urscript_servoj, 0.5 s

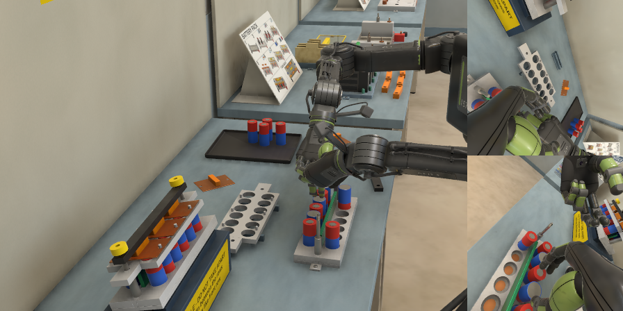R joints 85 25 -88 95 77 -54 15, 498 35 114, 0 1 -100, 52 85 1, 43, tips 15 18 124, 24 76 125, 6 76 125, -10 40 66, -22 39 60. L joints 89 55 -91 91 139 -43 75, 542 114 244, -12 -99 0, -61 8 79, 46, tips 15 -16 124, 23 -77 125, 6 -77 125, -10 -41 65, -21 -39 59. Torso joints 427. Base. Camera 922 1378 822, -15 -90 -40, -98 18 -4
servoj([1.4866, 0.4321, -1.5400, 1.6611, 1.3411, -0.9338, 0.2578]) # right
rq_move(140) # right
set_thumb([0.015, 0.018, 0.124]) # right
set_index([0.024, 0.076, 0.125]) # right
set_middle([0.006, 0.076, 0.125]) # right
set_ring([-0.010, 0.040, 0.066]) # right
set_little([-0.022, 0.039, 0.060]) # right
servoj([1.5518, 0.9681, -1.5961, 1.5873, 2.4294, -0.7515, 1.3159]) # left
rq_move(134) # left
set_thumb([0.015, -0.016, 0.124]) # left
set_index([0.023, -0.077, 0.125]) # left
set_middle([0.006, -0.077, 0.125]) # left
set_ring([-0.010, -0.041, 0.065]) # left
set_little([-0.021, -0.039, 0.059]) # left
set_torso([0.427])
set_base([0.000, 0.000, 0.0000])

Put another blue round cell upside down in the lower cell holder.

servoj([1.4602, 0.8408, -1.5090, 1.8567, 1.4466, -0.9298, 0.0932]) # right
rq_move(139) # right
set_thumb([0.015, 0.017, 0.124]) # right
set_little([-0.021, 0.039, 0.060]) # right
servoj([1.6612, 0.7671, -1.7539, 1.7009, 2.2876, -0.4744, 1.5931]) # left
set_torso([0.429])
set_base([0.000, 0.000, 0.0002])
